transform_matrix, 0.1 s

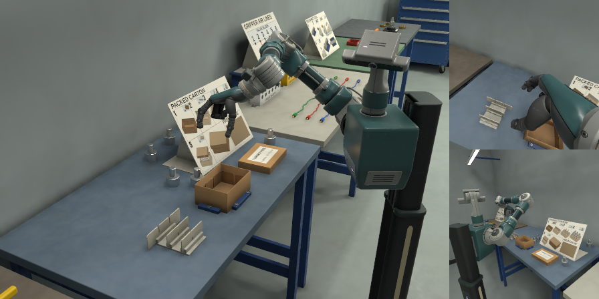R 534 78 337, 28 30 -91, 87 -48 11, 76, tips 15 1 124, 24 90 126, 6 94 125, -10 40 66, -21 39 60. Base. Camera 522 1349 878, -1 -90 -43, -100 1 0
matrix: 0.406 0.870 0.280 0.534 0.822 -0.482 0.304 0.078 0.400 0.107 -0.910 0.337; gripper: 0.076; thumb: 0.015 0.001 0.124; index: 0.024 0.090 0.126; middle: 0.006 0.094 0.125; ring: -0.010 0.040 0.066; little: -0.021 0.039 0.060
base: 0.000 0.000 0.000

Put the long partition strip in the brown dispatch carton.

matrix: 0.405 0.869 0.283 0.560 0.821 -0.482 0.305 0.086 0.402 0.109 -0.909 0.312; gripper: 0.055; thumb: 0.015 0.013 0.124; index: 0.024 0.079 0.126; middle: 0.006 0.082 0.125
